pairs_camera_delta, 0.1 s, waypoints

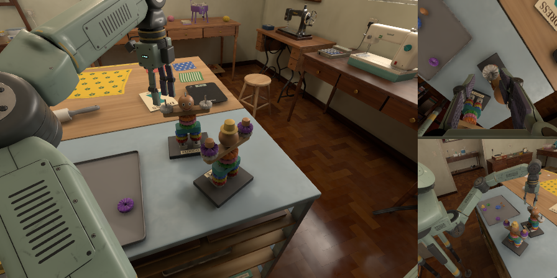R -136 -129 578, 0 76 64, 37 -60 71, 50. Base. Camera 1338, 0 -77 -64

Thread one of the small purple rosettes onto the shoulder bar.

position x=-12 y=+1 z=-22 rotation rx=+0.0 ry=-0.1 rz=-0.1 | base forward=+0 left=+0 turn_left=+0.0
